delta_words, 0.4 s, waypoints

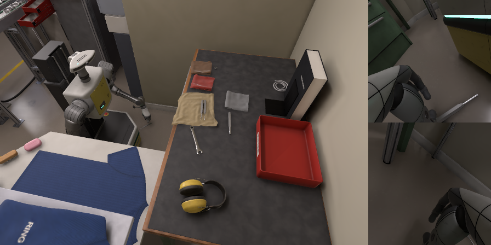R -495 1698 675, 5 100 1, 7 1 -100, 11, tips 17 31 122, 18 70 124, 7 47 80, -11 43 71. L -411 1742 1409, -3 100 -2, -57 0 82, 11, tips 17 -32 122, 18 -71 124, 7 -47 80, -11 -44 71. Base. Camera 1820, -1 78 62, 100 1 0

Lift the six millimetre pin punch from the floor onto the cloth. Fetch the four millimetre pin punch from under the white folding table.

R left 46 down 13 near 58 cw 12 tipleft 1 open 1t500500500i500500500m500500500r500500500 L left 2 down 13 near 2 tipaway 0 open 1t500500500i500500500m500500500r500501499 B500500500
